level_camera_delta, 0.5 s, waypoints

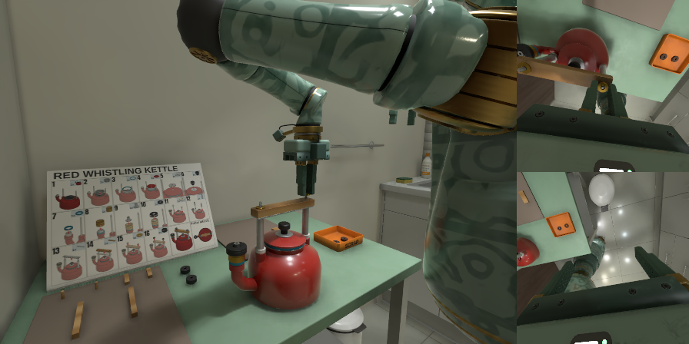R 499 -66 825, -2 100 2, 84 1 54, 110. L 116 119 557, 0 100 -1, 82 0 57, 19. Base. Camera 345, 0 13 99, 100 0 0

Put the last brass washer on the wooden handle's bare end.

R500500500 L500511500500500500496
